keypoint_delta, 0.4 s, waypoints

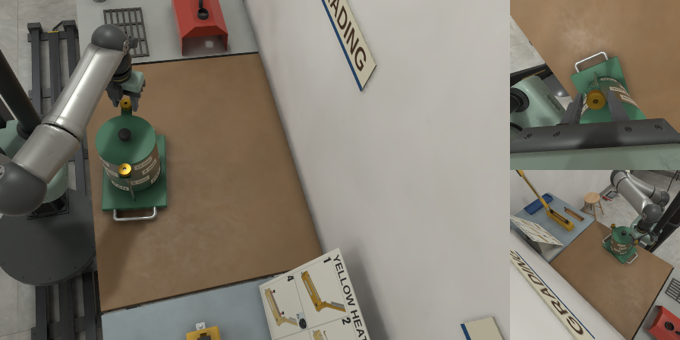R -223 934 659, 0 100 0, 98 0 -19, 41. Base. Camera 1149, 12 88 46, 99 -13 0

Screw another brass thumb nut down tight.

R500501501516499446485499552 B500500500
